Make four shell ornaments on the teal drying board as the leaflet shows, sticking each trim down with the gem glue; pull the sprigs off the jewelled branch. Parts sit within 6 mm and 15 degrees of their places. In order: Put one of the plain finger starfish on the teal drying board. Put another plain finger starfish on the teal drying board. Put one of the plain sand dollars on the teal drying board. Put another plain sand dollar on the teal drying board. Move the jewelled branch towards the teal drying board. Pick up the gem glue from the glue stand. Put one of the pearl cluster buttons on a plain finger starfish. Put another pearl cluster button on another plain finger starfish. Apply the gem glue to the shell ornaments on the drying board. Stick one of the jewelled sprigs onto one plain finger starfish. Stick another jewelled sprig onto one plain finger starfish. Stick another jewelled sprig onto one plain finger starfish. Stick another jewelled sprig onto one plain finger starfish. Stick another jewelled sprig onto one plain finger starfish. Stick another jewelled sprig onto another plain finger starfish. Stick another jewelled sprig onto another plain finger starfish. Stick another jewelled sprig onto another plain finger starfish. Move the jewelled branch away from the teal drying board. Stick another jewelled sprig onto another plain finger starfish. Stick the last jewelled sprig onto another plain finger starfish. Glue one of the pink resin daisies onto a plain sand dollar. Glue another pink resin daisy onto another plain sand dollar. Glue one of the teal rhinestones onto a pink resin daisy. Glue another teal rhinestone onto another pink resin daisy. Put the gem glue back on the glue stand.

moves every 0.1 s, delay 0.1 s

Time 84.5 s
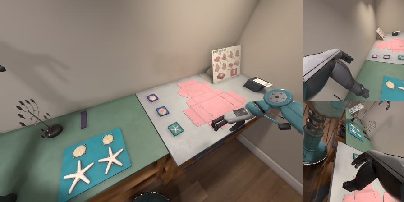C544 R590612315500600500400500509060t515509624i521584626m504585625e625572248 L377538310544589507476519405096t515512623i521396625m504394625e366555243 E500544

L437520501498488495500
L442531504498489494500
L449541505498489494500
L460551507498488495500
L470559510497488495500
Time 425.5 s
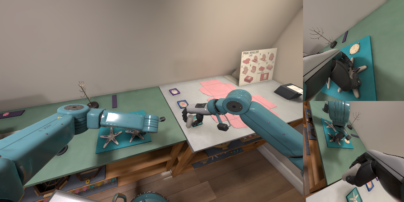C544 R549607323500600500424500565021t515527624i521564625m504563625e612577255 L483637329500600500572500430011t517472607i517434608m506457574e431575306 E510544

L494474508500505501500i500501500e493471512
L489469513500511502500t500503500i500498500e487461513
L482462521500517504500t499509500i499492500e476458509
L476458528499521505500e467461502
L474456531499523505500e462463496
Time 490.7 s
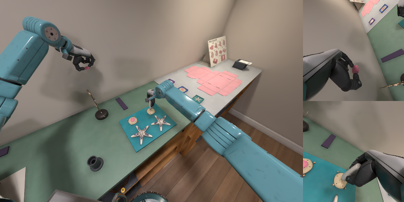C544 R500619368491600501467496594021t515527624i521563625m504563625e556572286 L412564381472595515453500412013t517473607i518435608m506456565e390550295 E510544

R500505500e501498501
R500505500e501498500
R500505500e501498500
R500505500e501498501
R500500500e500501500 L500500500
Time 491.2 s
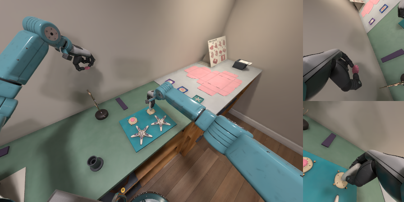C544 R500621368491600502467495594021t515527624i521563625m504563625e556571286 L412564381472595515453500412013t517473607i518435608m506456565e390550295 E510544

R501499500e500502499
hold
hold
hold
Lt500498499
R500499500 L501501500
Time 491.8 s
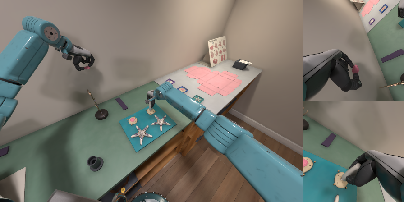C544 R500621368491600501467496594021t515527624i521563625m504563625e556571286 L412564381472595515453500412013t517473607i518435608m506456565e390550295 E510544

R501493500 L507505499
R503486500e511490504 L514511498
R513484498e524486505 L523518497
R524486495e533491502 L531523496
R536490493e540498496 L539529495
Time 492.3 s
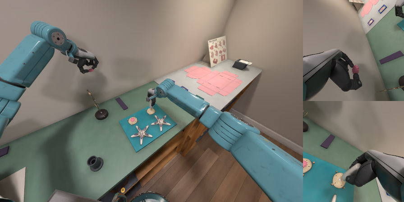C544 R504615367491600502467495594021t515527624i521563625m504563625e565567287 L420570380472595515453500412013t517474607i518435608m506456565e391554295 E510544

R544495492e544503491 L545534494
R548499491 L548537494
R548500491 L549537494
R544500492 L549537494
R539500493 L549537494
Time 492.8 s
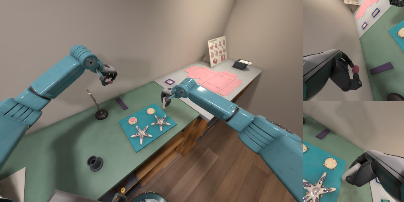C544 R525613363491600502467495594021t515527624i521563625m504563625e583569282 L442586377472595515453500412013t517474607i518435608m506456565e397563298 E510544

R533500494500500500500 L549538493
R528500495 L549537493
R522500496 L549537494
R515500497 L549537494
R508500499 L548538493e535516503
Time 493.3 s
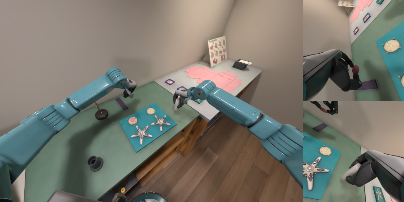C544 R542613359491600502467495594021t515527624i521563625m504563625e596569276 L468606373472595515453500412013t517474607i518435608m506456565e413574301 E510544

L547537494e536514502
L543534494
R500500500 L538531495
L529528496
L521526497
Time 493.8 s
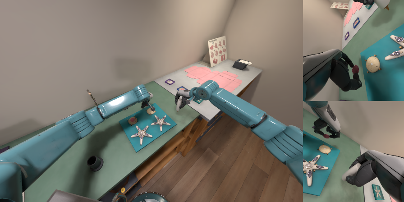C544 R544614359491600502467495594021t515527624i521563625m504563625e597569275 L492626370472595514453500412013t517474607i518435608m506456565e433582302 E510544

L511521498
L504515499
L501509500
L500505500
hold
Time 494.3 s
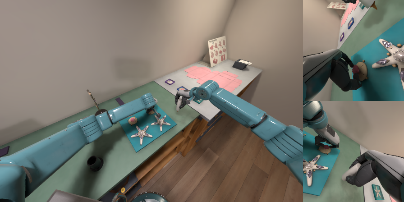C544 R544614359491600502467495594021t515527624i521563625m504563625e597569275 L498636369472595515453500412013t517474607i518435608m506456565e439585300 E510544

hold
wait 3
L500501500
L500503501
L500505501
L500505500
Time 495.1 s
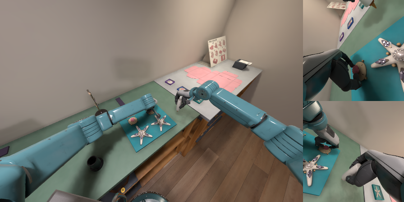C544 R544614359491600502467495594021t515527624i521563625m504563625e597569275 L498637369473595515453500412013t517474607i518435608m506456565e439586300 E510544

L499505500
L499505500
L500505500
L500500500
hold
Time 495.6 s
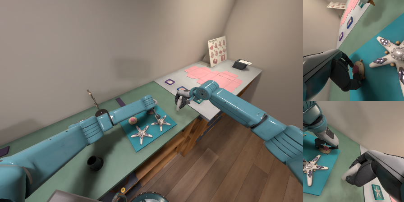C544 R544614359491600502467495594021t515527624i521563625m504563625e597569276 L498639369473595515453501412013t517474607i518435608m506456565e440586300 E510544

hold
Lt500498498i500504498
hold
hold
Lt500499499i501502499
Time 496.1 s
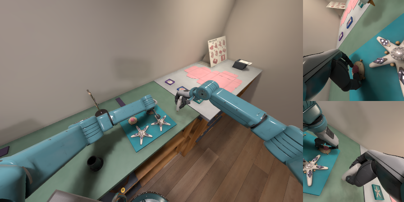C544 R544614359491600502467495594021t515527624i521563625m504563625e597569275 L498638369473595515453500412013t518474607i517435608m506456565e440586299 E510544

Lt500500501i501500500
Lt499501500i500499500
Lt499502500i499498500
Lt499503501i499498500
Lt500504500i500497500
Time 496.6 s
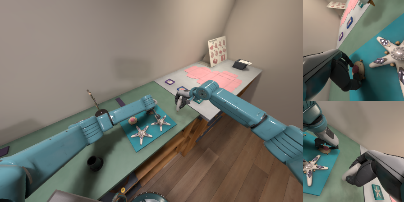C544 R544614359491600502467495594021t515527624i521563625m504563625e597569275 L498638369473595515453500412016t517475607i517433608m506456565e440586299 E510544

Lt500505500i500494500m500501504
Lm500500506
Li499496500m500500506
Li499499500m500500505
Lt500499500m500501504
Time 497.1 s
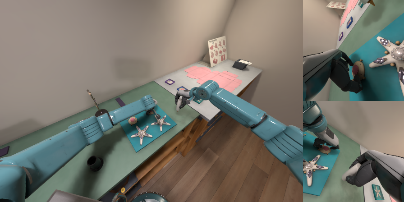C544 R544614359491600502467495594021t515527624i521563625m504563625e597569275 L498638369473595515453500412024t517480607i517427608m506456571e440586299 E510544

hold
hold
L500491500
L500482498
L499473490499500500500
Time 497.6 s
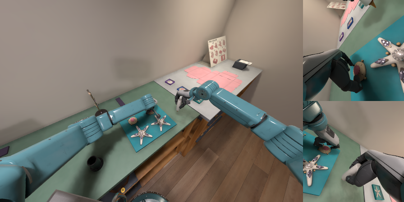C544 R544614359491600502467495594021t515527624i521563625m504563625e597569275 L498636369473595515453500412022t517479607i516427608m506457574e439586299 E510544

L501468480t500497500i500503500
L506461474t500495500i501505500
R501499500 L513456475t500495499i501505500
R506497499 L524456494i500504500
R511493498 L533460515i500502500
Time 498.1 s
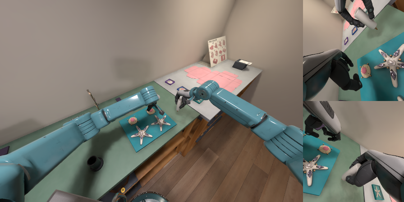C544 R545613359491600502467495594021t515527624i521563625m504563625e598569275 L504614360473595515453500412015t517474606i517432608m506457574e439582303 E510544

R518490497 L535467527t500499500
R522487496 L532474530t500502500i500502499e539468512
R522486496 L527480528t500499499i501504498m500500498
R520488496 L522484524t501500500i500501500m500499500
R516491497 L516489518t500497500i500502500m500500499e522478502
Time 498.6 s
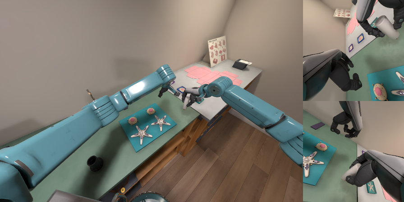C544 R554607357491600502468495594021t515527624i521564625m504563625e603567272 L518601372472595513453499412013t517474606i518435607m506457573e457568308 E510544

R512493498 L511493513t500499501i499498501m500500501e513480502
R506496499 L506496507501500499500m500500501
R502498500
Li500499500
hold
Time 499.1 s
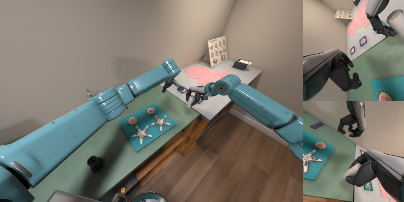C544 R559605356491600502467495594021t515527624i521563625m504563625e606565270 L523598377473595514453500412012t517472607i517434608m506457574e464560308 E510544

hold
B498502500
B493506499
L499500500 B488510499
B483514498
B479518498
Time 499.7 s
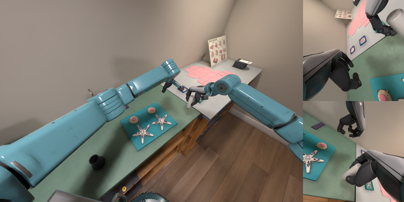C544 R559605356491600502467495594021t515527624i521563625m504563625e605565269 L522598377473595514453500412012t517472607i517433608m506457574e463560307 E510544

B475521497
B471524497
B467528497
B463531496
B460534495
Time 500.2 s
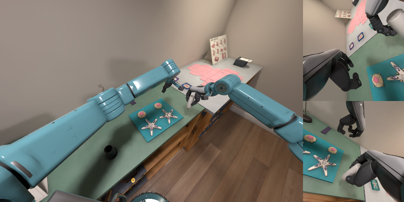C544 R558605356491600502467495594021t515527624i521563625m504563625e606565270 L522598377473595514453500412012t517472607i517433608m506457574e464560308 E510544

B457537495
B454539495
B452541495
B450542495
B448543495
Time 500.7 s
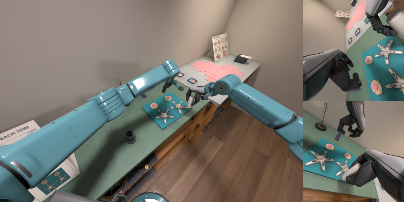C544 R559605356491600502467495594021t515527624i521563625m504563625e606565270 L523598377473595514453500412012t517472607i517433608m506457574e464560308 E510544

B447545495
B446546494
B446546494
B447545494
B447545494
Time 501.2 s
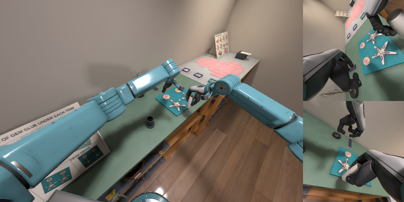C544 R559605356491600502467495594021t515527624i521563625m504563625e607565270 L523598377473595514453500412012t517472607i517433608m506457574e464560308 E510544

R500500500 B448544495
B449543495
B451541495
B453540495
B455538495
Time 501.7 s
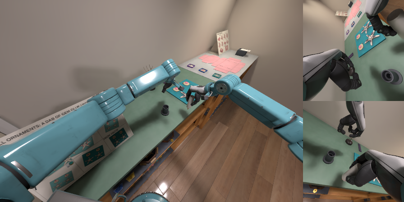C544 R559605356491600502467495594021t515527624i521563625m504563625e604565268 L523598377473595514453500412012t517472607i517433608m506457574e462560306 E510544

B458535495
B462532496
B465530496
B469527497
B473523497
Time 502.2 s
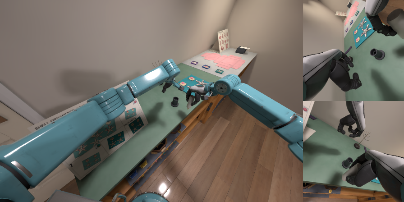C544 R559605356491600502467495594021t515527624i521563625m504563625e606565270 L523598377473595514453500412012t517472607i517433608m506457574e464560308 E510544

B477519498
B481515498
B486511498
B491508499
B496504500
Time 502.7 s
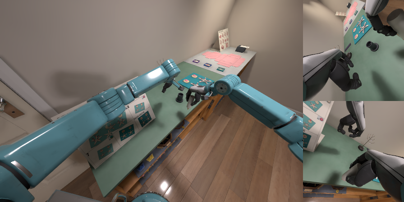C544 R559604356491600502467495594021t515527624i521563625m504563625e606565270 L523598377473595514453500412012t517472607i517433608m506457574e464560308 E510544

hold
hold
hold
hold
L499499500
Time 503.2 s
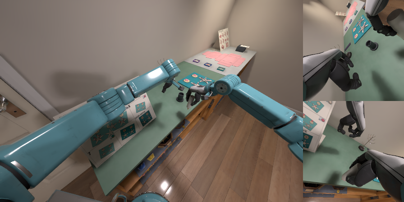C544 R559605356491600502467495594021t515527624i521563625m504563625e606565270 L523598377473595514453500412012t517472607i517433608m506457574e464560308 E510544

L498492503
L494483507e495485506
L489472510e492478508
L483463513
L477455514500501500500
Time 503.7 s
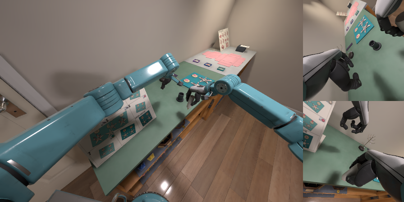C544 R559605356491600502467495594021t515527624i521563625m504563625e606565270 L520591380473595514453500412012t517472607i517433608m506457574e462555310 E510544

L470450515500502500500
L464449512500502500500
L459451509500502500500
L455454506500502500500
L451458502500502500500
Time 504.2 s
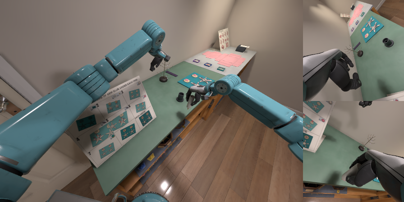C544 R559605356491600502467495594021t515527624i521563625m504563625e606565270 L503565387474595515450500413012t517472607i517433608m506457574e452543314 E510544

L447462498500502500500
L444466495499502500500
L443470493499502500500e458489496
L442475491500502501500
L439480490500502501500
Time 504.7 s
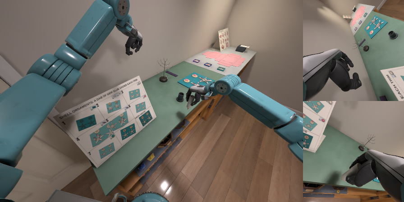C544 R559605356491600502467495594021t515527624i521563625m504563625e607565270 L471544385474595517446500416012t517472607i517433608m506457574e426536314 E510544

L438487489499502500500
L438499489499502500500
L439510489499502500500
L442524490500502500500
L448535490500502500500
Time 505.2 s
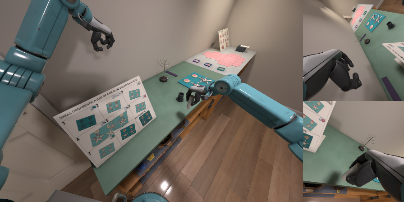C544 R559604356491600502467495594021t515527624i521563625m504563625e607565270 L441542380475595518443500418012t517472607i517433608m506457574e407539307 E510544

L456545491
L462551492499502500500
L468556493
L471558494500502500500
L472559494500502500500
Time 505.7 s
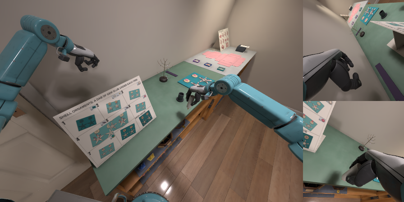C544 R559604356491600502467495594021t515527624i521564625m504563625e607565270 L418566376475595518440500420012t517472607i517433608m506457574e388553292 E510544

L472559494500502500500
L473558494500502500500
L473558493500502500500
L472558493500502500500
L472558494
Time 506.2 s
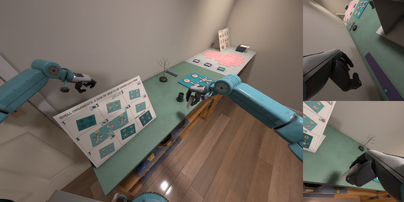C544 R559604356491600502467495594021t515527624i521563625m504563625e607565270 L403598373476595519437500422012t517472607i517433608m506457574e379561278 E510544

L474554495500501500500
L478549495
L483542496
L488535497
L494526498
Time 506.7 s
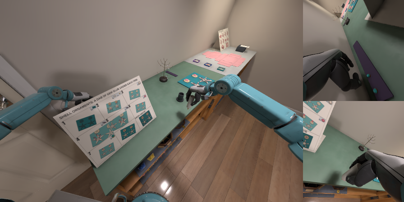C544 R559604356491600502467495594021t515527624i521563625m504563625e607565270 L390626370477595520435500424012t517472607i517433608m506457574e379568274 E510544

L498518499
L500510500
L500505500
hold
hold
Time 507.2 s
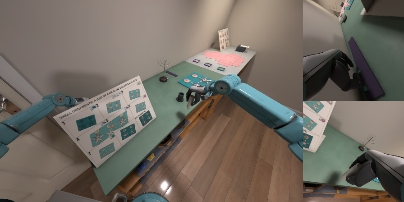C544 R559604356491600502467495594021t515527624i521563625m504563625e607565270 L389634369477595520435500424012t517472607i517433608m506457574e381572274 E510544

hold
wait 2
L499499501499496498500
L499499501498492496500
L499500501497490494500
L498500502496489494500
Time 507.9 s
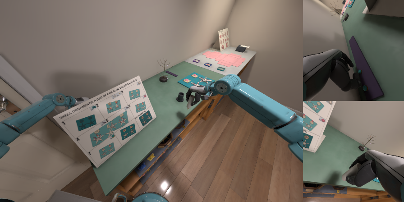C544 R559604356491600502467495594021t515527624i521564625m504563625e607565270 L388634369478596517440500420012t517472607i517433608m506457574e381572274 E510544

L497499502496490495500
L498500501497493496500
hold
L499499501500499499500
hold
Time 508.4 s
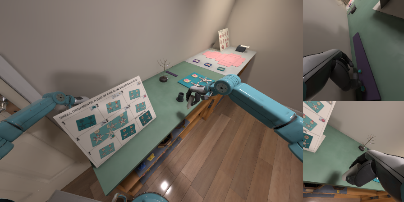C544 R559604356491600502467495594021t515527624i521563625m504563625e607565270 L388634370484598509452500412012t517472607i517433608m506457574e382572276 E510544

L500500500
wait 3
L500501500
L500503499
L501505499
L501506500
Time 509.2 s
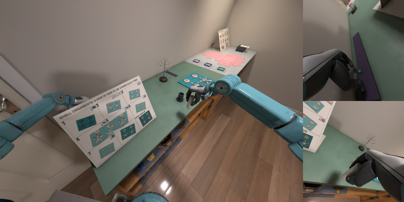C544 R559604356491600502467495594021t515527624i521563625m504563625e606565270 L388635370485598509452500412012t517472607i517433608m506457574e382573276 E510544

L501506500
L501505499
L501505499
L501506500
L501506500
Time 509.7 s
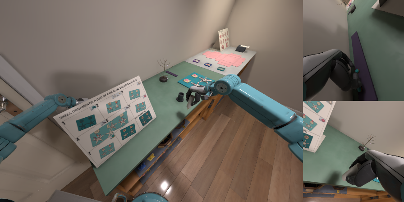C544 R559604356491600502467495594021t515527624i521563625m504563625e607565270 L388638369485598509452500412012t517472607i517433608m506457574e383574276 E510544

L500505500
L500505499
L500505499
L500506500
L500506500
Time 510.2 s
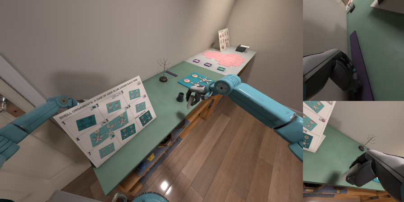C544 R559604356491600502467495594021t515527624i521563625m504563625e607565270 L388641369485598509452500412012t517472607i517433607m506457574e384575276 E510544

L500500500
hold
Li500500501
hold
hold
hold
